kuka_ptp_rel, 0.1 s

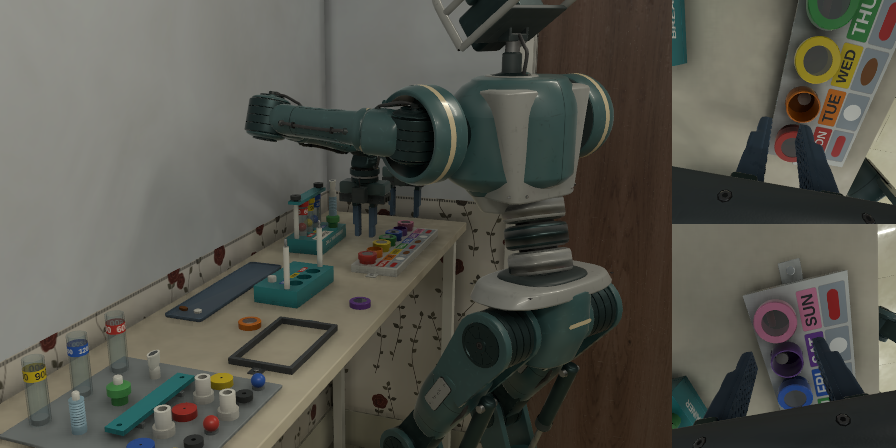R joints 97 29 -114 90 -83 70 116, 495 -133 74, 0 1 -100, -85 -53 0, 54. L joints 95 30 -109 113 -92 73 25, 384 82 81, 0 -1 -100, -85 -53 0, 24. Torso joints 381. Base. Camera -983 1131 557, 79 -56 -26, -58 -81 -1

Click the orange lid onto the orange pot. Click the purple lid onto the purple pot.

R: PTP_REL {A1 0.88, A2 -1.78, A3 0.10, A4 2.53, A5 1.06, A6 -0.36, A7 2.78}
R: GRIP(63.7)
L: PTP_REL {A1 1.18, A2 4.01, A3 -0.29, A4 0.64, A5 0.40, A6 0.75, A7 -5.52}
L: GRIP(64.0)
